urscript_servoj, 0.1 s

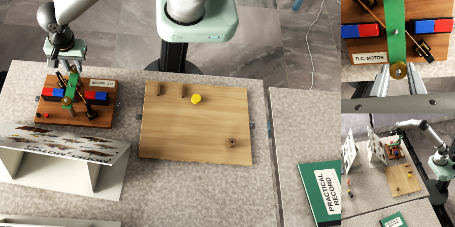R joints 16 35 -48 104 32 55 107, 351 -393 118, 0 0 -100, -8 -100 0, 27. Torso joints 486. Base. Camera 911 -157 923, -43 8 -90, 5 100 6
servoj([0.2708, 0.6145, -0.8412, 1.8226, 0.5558, 0.9560, 1.8648])
rq_move(192)
set_torso([0.486])
set_base([0.000, 0.000, 0.0000])

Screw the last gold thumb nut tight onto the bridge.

servoj([0.2597, 0.6217, -0.8582, 1.8226, 0.5691, 0.9614, 1.9288])
rq_move(255)
